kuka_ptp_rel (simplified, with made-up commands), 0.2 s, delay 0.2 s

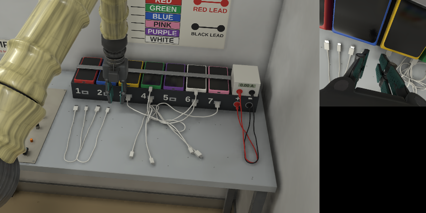R joints 121 4 15 94 -28 -32 11, 779 -125 66, -1 0 -100, 31 -95 0, 30. Torso joints 724. Base. Camera -232 -666 974, 72 27 -64, 37 -93 3

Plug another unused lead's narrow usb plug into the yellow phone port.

PTP_REL {A1 0.00, A2 -2.68, A3 1.30, A4 0.98, A5 0.64, A6 -0.26, A7 0.88}
